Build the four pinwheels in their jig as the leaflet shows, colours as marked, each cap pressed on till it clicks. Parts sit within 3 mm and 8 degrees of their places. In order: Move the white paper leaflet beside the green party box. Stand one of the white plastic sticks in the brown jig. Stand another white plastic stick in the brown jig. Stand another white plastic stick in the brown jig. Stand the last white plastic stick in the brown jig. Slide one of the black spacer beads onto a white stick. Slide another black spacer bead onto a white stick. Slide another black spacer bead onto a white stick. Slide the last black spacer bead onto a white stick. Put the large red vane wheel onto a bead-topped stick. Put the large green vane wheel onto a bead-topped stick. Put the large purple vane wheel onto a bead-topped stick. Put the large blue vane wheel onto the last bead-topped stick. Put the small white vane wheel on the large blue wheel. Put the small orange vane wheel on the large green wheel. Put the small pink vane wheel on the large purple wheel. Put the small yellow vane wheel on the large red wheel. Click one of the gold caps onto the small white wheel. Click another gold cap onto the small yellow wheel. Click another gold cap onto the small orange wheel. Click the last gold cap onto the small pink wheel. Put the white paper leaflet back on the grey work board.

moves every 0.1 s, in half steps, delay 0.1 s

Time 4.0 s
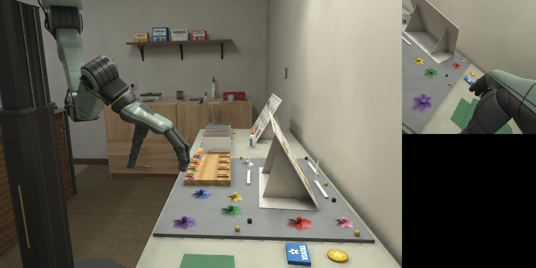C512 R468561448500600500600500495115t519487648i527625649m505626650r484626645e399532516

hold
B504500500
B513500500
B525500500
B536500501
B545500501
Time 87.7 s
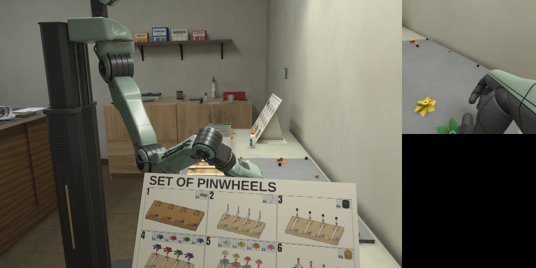C512 R530604488499594533599496513012t522534629i523578631m508552590r486548579e452583526

R513510421485502494500
R511510438487502495500
R508512455488502496500
R506514476
R502514492
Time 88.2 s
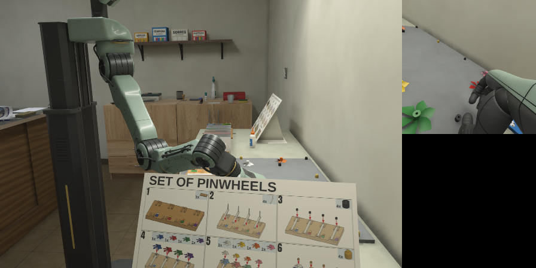C512 R533607470503597523599494512012t522534629i523578631m508552590r486548579e454575517

R501508498
hold
hold
R500504504
R499512506498500499500
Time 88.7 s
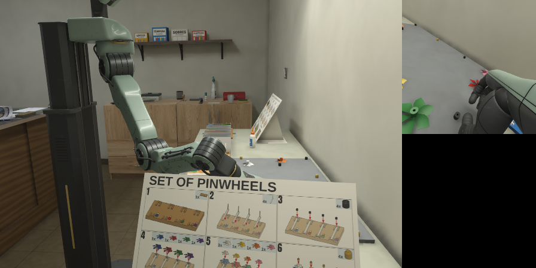C512 R534609469504598522599494512012t522534629i523578631m508552590r486548579e454575517

R500522509
R499530511
R499530511
R497528510t500502500i500498500
R498524508t500501499i500499499
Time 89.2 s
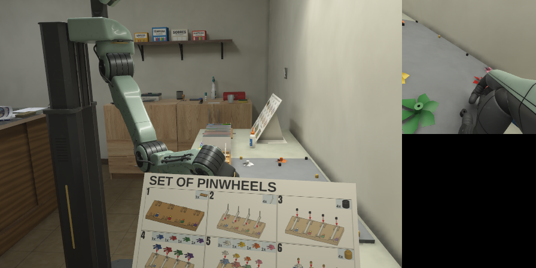C512 R533616472504598521599493512012t522534629i523578631m508552590r486548579e453578520

R499518506t500504499i500496499m500500498r500500499
R500510504t500502500i500497500m500501500r500500501
R501506503t500503500i500496500
Rt500502500i500496500m500500501r500500501
Rt500503500i501495500
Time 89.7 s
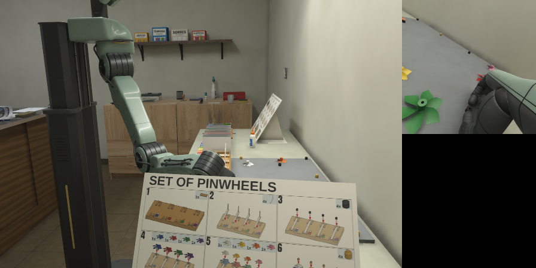C512 R533619473504598521599493512006t522538628i524574630m508553589r486548580e452580521

Ri501495500
Rt500502500i501495500
Rt500500499i500499499
Rt500503498i500497498m500500498r500500497
Rt501507496i501494496m500500496r500500496
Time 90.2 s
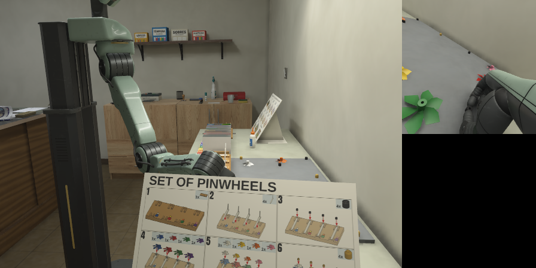C512 R533619473504598521599493512003t522539628i525570631m508552589r486548580e452580521

R499492502i501493496
R498482504t501508497i501492497m500500496r500500496
R499470515m500500496
R498464533m500500496r500500497
R498462558t502508497m500500496r500501497
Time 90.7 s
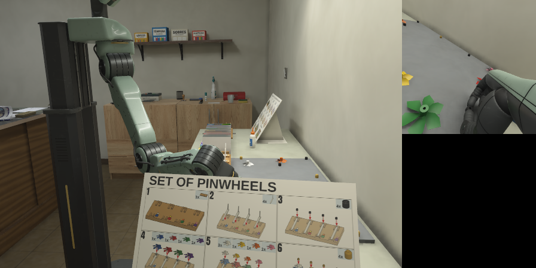C512 R533614475504598521599493512000t522541628i525568630m508553583r486549574e452580522

R496464580m500500496r500501497
R496468596
R496470605502502501500m500500497r500501497
R496470609
R496472609m500501498r500501497
